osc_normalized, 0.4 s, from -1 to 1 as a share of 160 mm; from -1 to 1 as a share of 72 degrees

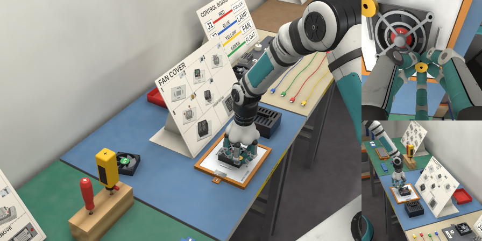R 577 -92 54, 0 0 -100, -92 39 0, 16, tips 0 -17 147, 14 -8 146, 9 12 146, -10 13 146, -16 -5 146. Base. Camera -108 618 922, 66 -46 -59, -58 -82 -1

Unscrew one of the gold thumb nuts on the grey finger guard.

[-0.002, -0.001, 0.002, 0.006, -0.002, -0.284, 0.75, 0.000, -0.016, -0.002, 0.020, -0.003, -0.001, 0.017, 0.014, 0.004, -0.012, 0.021, 0.002, -0.020, -0.008, -0.001, 0.000, 0.000, 0.000]
